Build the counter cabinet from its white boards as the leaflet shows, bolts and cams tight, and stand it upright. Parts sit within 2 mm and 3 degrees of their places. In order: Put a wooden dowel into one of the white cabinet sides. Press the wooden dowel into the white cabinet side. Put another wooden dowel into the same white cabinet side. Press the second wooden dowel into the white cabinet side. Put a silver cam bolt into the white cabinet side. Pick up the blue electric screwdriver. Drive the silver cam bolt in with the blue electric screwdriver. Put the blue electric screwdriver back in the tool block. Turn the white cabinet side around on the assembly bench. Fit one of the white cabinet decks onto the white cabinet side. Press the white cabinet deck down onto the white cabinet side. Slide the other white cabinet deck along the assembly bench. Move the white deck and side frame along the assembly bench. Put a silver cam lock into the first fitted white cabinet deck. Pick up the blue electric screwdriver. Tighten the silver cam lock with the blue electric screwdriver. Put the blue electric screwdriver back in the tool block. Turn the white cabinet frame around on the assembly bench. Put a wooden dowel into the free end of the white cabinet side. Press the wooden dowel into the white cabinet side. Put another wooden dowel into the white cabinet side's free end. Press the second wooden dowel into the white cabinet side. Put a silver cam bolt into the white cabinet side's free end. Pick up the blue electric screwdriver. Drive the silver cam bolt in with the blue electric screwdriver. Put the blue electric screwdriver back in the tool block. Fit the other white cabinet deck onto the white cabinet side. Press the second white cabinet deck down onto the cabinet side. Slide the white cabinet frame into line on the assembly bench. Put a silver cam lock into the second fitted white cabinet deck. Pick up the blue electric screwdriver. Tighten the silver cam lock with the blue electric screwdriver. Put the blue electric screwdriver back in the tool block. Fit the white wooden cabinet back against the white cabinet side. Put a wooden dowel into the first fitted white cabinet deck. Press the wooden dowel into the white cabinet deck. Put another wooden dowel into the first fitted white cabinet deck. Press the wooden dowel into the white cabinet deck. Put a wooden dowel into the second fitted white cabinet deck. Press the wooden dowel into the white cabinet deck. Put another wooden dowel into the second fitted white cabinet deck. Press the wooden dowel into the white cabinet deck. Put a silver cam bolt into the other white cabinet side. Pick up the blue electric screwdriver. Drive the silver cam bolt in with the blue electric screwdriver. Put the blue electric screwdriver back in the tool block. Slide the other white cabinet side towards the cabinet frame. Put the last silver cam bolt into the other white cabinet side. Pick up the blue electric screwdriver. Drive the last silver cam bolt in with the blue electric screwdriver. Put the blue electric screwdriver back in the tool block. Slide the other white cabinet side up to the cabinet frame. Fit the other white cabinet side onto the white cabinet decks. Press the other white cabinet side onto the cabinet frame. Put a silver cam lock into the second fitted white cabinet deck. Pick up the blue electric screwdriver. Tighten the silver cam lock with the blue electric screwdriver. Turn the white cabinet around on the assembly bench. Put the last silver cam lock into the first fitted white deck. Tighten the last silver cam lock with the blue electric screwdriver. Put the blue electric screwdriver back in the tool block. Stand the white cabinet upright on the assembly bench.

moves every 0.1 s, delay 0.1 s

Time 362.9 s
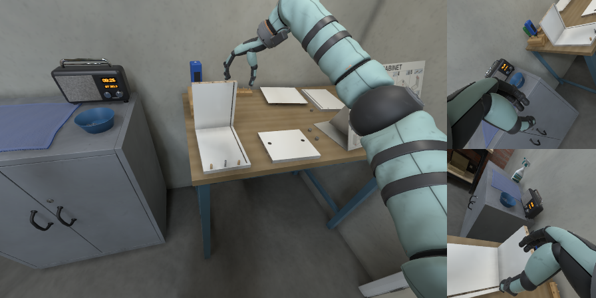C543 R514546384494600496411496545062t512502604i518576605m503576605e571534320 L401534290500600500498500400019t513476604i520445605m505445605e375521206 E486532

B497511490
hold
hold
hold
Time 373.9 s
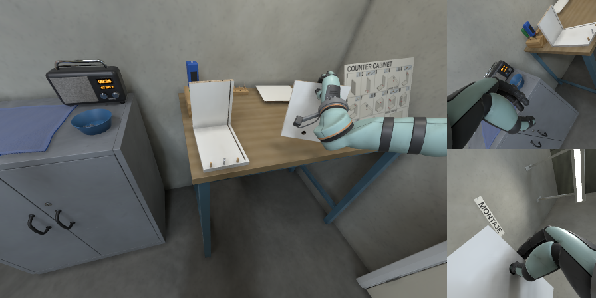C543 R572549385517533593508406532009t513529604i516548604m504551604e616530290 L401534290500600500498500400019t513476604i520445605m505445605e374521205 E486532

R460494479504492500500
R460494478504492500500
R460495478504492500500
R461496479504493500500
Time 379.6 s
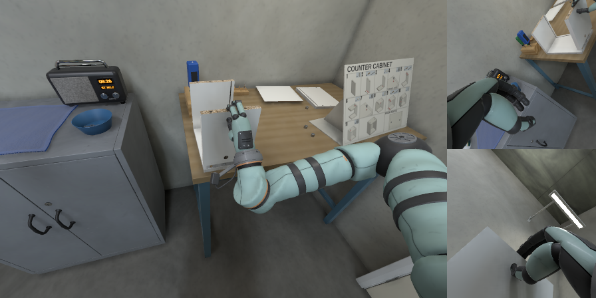C543 R507557351473508596504401509017t511525603i515553604m504557605e589555315 L414532299500600500489500401019t513476604i520445605m505445605e372523224 E486532

R507495482498500499500t503507499i502498500m500498500 L541500525501506500500
R507492482494500498500t503514497i502494499m500497499 L541501524501506500500
R507488489488500497500t502516495i501491497m500496498 L540501524501505500500
R506483498483500496500t500493502i501504501m500500501e510475496 L539502525501505500500
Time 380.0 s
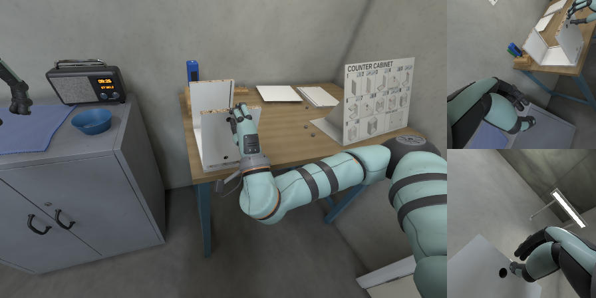C543 R509554345473518595502402520004t514535601i517549603m504554604e593553313 L432533311499600500480500402019t513476604i520445605m505445605e377523245 E486532

R506480504481500495500i500507502e510467494 L539503526500505499500
R506480506480501494500e511467492 L539503526500505499500
R507481508480501494500e511468490 L540503525501505500500
R507482508479501495500e511468489 L539504524501505500500
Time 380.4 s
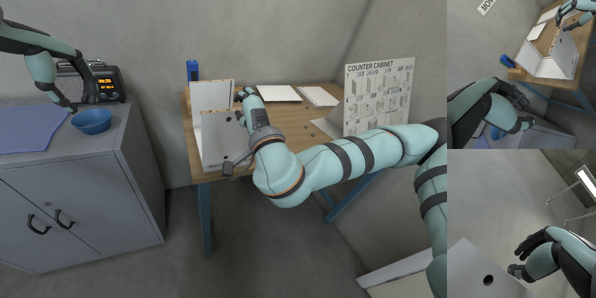C543 R512547348477547585494412547019t513524604i518556605m504555605e598539309 L449535322499600499473499404018t513476604i520445605m505445605e387523263 E486532

R507483509478501495500 L539504525501506499500
R507484511478500494500 L539504525501506499500
R508488512477500494500 L538505525501505500500
R508490512476501494500e500478492 L538505525501505500500
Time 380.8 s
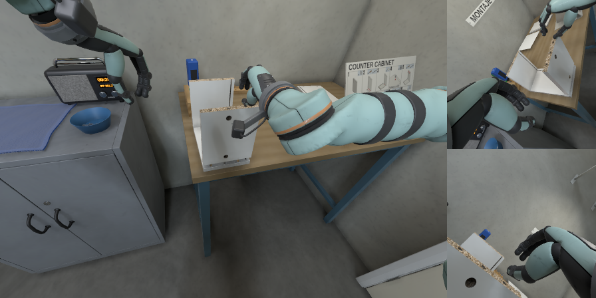C543 R516541352483575564488434574020t513523605i517556605m504555605e601527304 L466536333499600499465499406018t513476604i520445605m505445605e401524276 E486532

R508493513475501493500 L538506525501505499500
R507497513474500493500 L537507525501506499500
R506502513474500494500 L537509525501506499500
R506507514473501493500 L537510525501506499500
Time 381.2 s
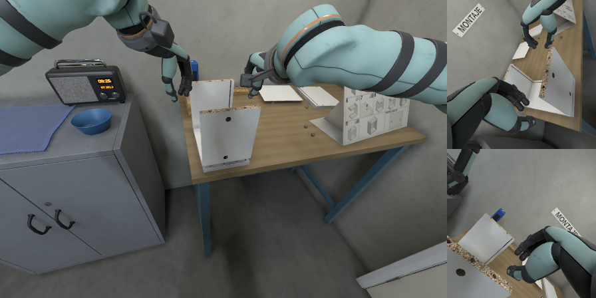C543 R519542358491595531484468593020t513523605i517556605m504555605e598521304 L483541345500600499457499410018t513476604i520445605m505445605e417527287 E486532

R505509511475501493500 L531511521501506499500
R503508507480500494500 L522513515501506500500
R501506502487500496500 L512510508501504500500
L503504502501502499500
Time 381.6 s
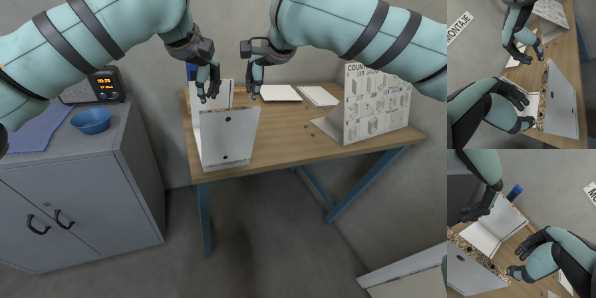C543 R521546361500600501483499599020t513523605i517556605m504555605e592520307 L494546352499600499450499414018t513476604i520445605m505445605e428530290 E486532

L499499499
R499498498
R499499499500500500500
hold
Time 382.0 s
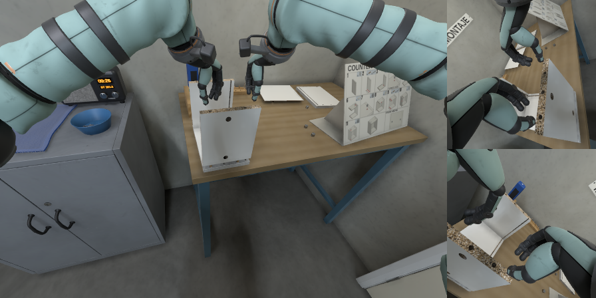C543 R521546361500600500483500599020t513523605i517556605m504555605e591520307 L494547352500600500449500414018t513476604i520445605m505445605e428531291 E486532

hold
hold
R498498498 L498498498
hold
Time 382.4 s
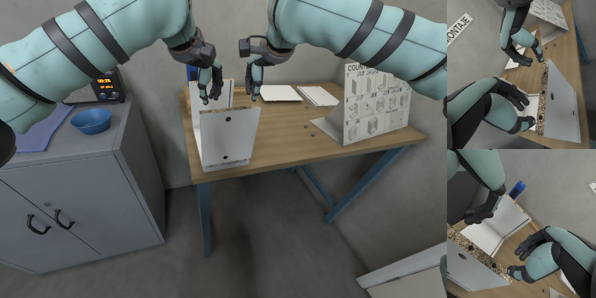C543 R521547361500600500483500599020t513523605i517556605m504555605e591520307 L494547352500600500449500414018t513476604i520445605m505445605e428531291 E486532

L498498498
hold
hold
R499503499 L499503498
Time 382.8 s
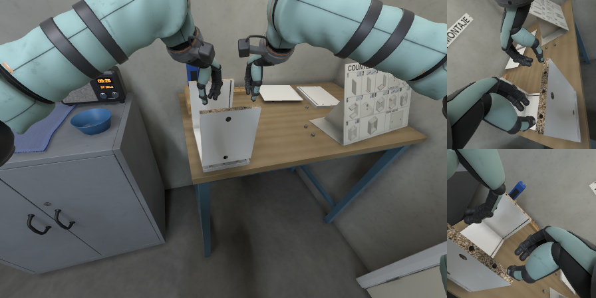C543 R521547361500600500483500599020t513523605i517556605m504555605e591520307 L494546352500600500449500414018t513476604i520445605m505445605e428531291 E486532

R499508498 L498507498
R499510498 L498510498
R499510499 L498510498
R499508499 L499508498
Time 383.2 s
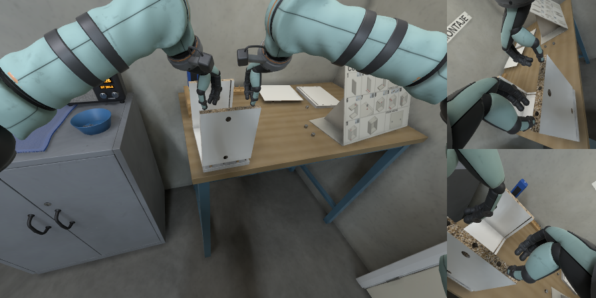C543 R521551361500600500483500599020t513523605i517556605m504555605e592522308 L494551352500600500449500414018t513476604i520445605m505445605e426533291 E486532

R499507498 L499507498
R499509498 L499508499
R499511500 L499510501
R499513501 L500512502t501502501
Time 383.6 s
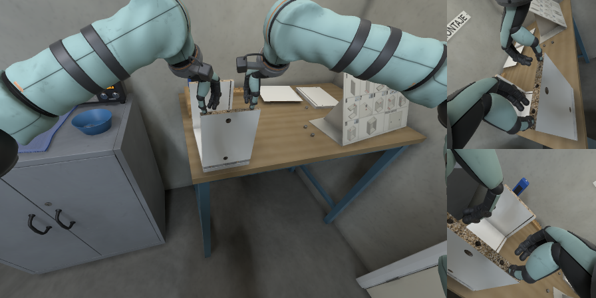C543 R520553361500600500483500599017t512526604i517556605m504555605e592523309 L493553353500600500449500414017t511474604i520445605m505445605e426535292 E486532

R499515502 L500513502
R500517502t502495501 L500515502t502503501
R500518503 L500517503
R500518504t503493502 L500517504t504506502
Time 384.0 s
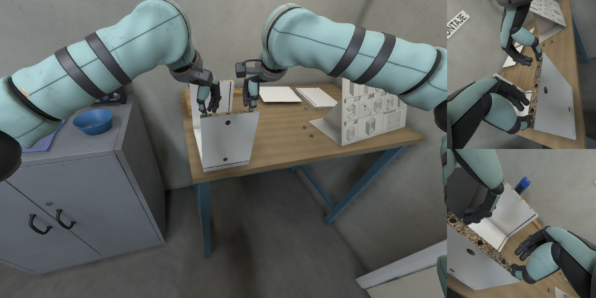C542 R520555362500600500483500599016t511527602i517556605m504555605e592524311 L493555354500600500449500414015t511472603i520445605m505445605e425537294 E486532

R500500504t503492503 L500500504
Rt504491504 Lt504508503i500501500
Rt503491503 Lt503507502
hold
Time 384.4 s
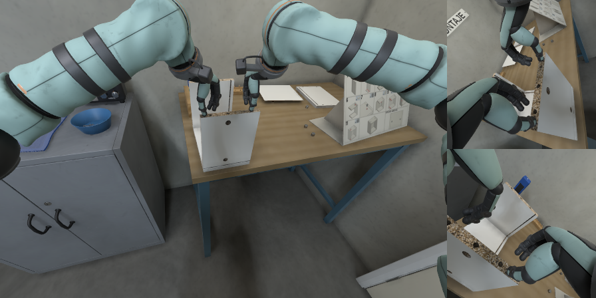C543 R520554361500600499483501599023t513520605i517556605m504555605e592523308 L493554353500600499449499414021t515479605i520445605m505445605e426535291 E486532

Rt502497501
R499506497t501497501 L500503498t500502501
R499515498 L500507499
R499520499500500500500 L500512499t500501500
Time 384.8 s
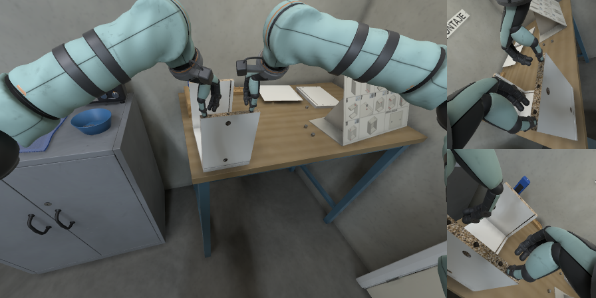C543 R520555361499600500483500599019t513525605i517556605m504555605e593524309 L493555353500600500449500414019t513477605i520445605m505445605e425536292 E486532

Rt502494501 L499517501
R499517504t502491501 L499519504
R499512506t502488502 L500519507
R500503506499500500500t503486503 L500502507t501497500i500501500m500502500
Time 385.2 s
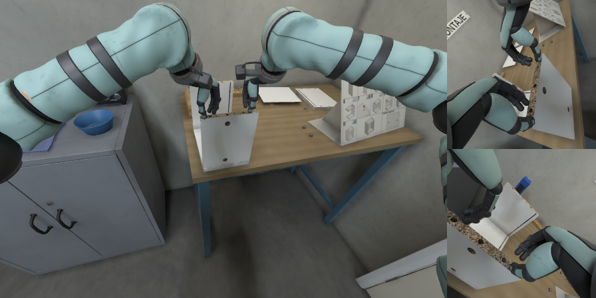C542 R520555362499600500483500599015t512528603i517556605m504555605e592525312 L493556354500600501449501414018t512476604i520446605m505445605e425537294 E486532

R500502505t503486503 L499502506t502489497i499503499m500505498
Rt502487502 Lt501482494i499506498m500508497
Lt501482494i499506498
Rt501493501 Lt500489497
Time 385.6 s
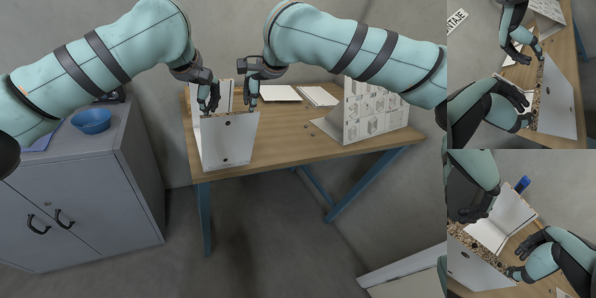C543 R521554361499600499483501599022t514521605i517556605m504555605e592523308 L493555353500600499449499414000t514463600i519451603m505452603e425536291 E486532

R500507497 L500501498t499514505i501495502m500494503
R499516497t500493501 L500505498
R499522498t500494501 L500509498t499518505
R499522500 L499514499t500521505
